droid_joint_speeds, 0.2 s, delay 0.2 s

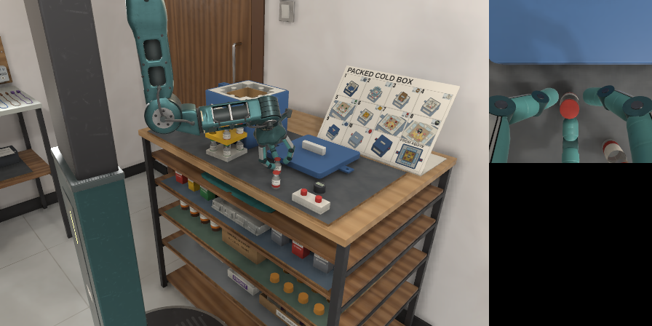R joints 25 -5 101 52 -83 79, 430 -35 918, 36 6 -93, -33 -93 -18, 33, tips 0 -24 152, 21 12 153, -21 12 153. Torso joints 839. Base. Camera -265 -881 1438, 50 75 -44, 83 -56 0

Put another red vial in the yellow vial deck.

[0.00, 0.00, 0.00, 0.00, 0.00, 0.00, 0.97, 0.000, 0.021, 0.000, -0.018, -0.010, 0.001, 0.018, -0.010, 0.001, 0.000, 0.000, 0.000, 0.00]
